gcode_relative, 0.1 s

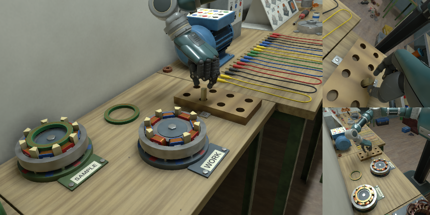R 523 -183 77, 0 -1 -100, -100 0 0, 13, tips 15 27 124, 15 66 125, 6 44 74, -10 40 66, -22 39 60. Base. Camera 180 420 418, 54 -66 -51, -79 -60 -6

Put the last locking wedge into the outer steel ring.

G91 G1 X0.1 Y1.0 Z-4.4 A0.1 B0.0 C0.5 S7.1
M100 (thumb) 0.0 2.0 0.0
M100 (index) 0.0 -2.0 0.0
